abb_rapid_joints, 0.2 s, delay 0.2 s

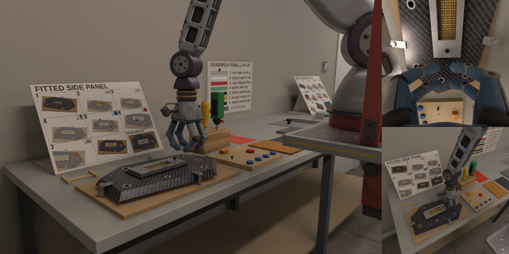R joints -27 41 121 6 19 21, 607 218 74, -2 3 -100, 100 2 -2, 16, tips 18 -17 131, 18 16 131, -18 14 130, -18 -15 130. Torso joints 544. Camera -37 820 311, 71 -68 -18, -69 -72 0
MoveAbsJ [-27.1,40.7,120.9,5.7,18.7,20.8], vmax, fine, tool0;
g_MoveTo 16.3;
Set_thumb [18.4,-16.6,130.8];
Set_index [18.4,15.8,130.9];
Set_middle [-18.4,13.9,130.1];
Set_ring [-18.4,-14.5,129.9];
Set_torso [543.6];

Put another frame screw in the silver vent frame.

MoveAbsJ [-17.2,37.7,129.1,3.3,13.6,12.0], vmax, fine, tool0;
g_MoveTo 22.5;
Set_thumb [18.4,-19.2,130.8];
Set_index [18.4,19.5,131.4];
Set_middle [-18.4,18.3,131.0];
Set_ring [-18.4,-18.8,130.7];
